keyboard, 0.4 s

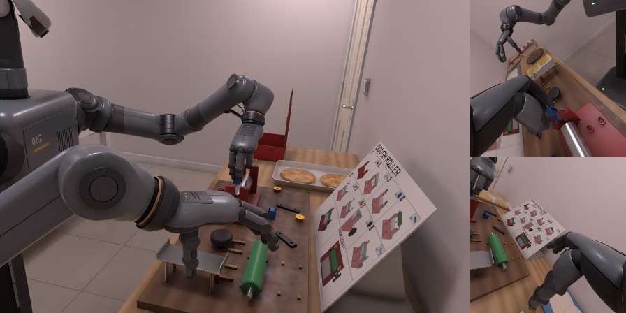R 8 294 410, 33 93 16, 85 -37 39, 96, tips 17 -13 122, 29 106 123, 6 107 125, -18 107 121. L 31 340 828, -1 100 0, 25 0 97, 16, tips 17 -27 124, 25 -59 125, 6 -61 124, -13 -42 57. Camera 509, 2 33 94, 100 -7 0

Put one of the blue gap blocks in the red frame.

L> d1 f7 s2 i1 q1 j2 x15 thumb -1 -1 -1 ring 0 -2 -1
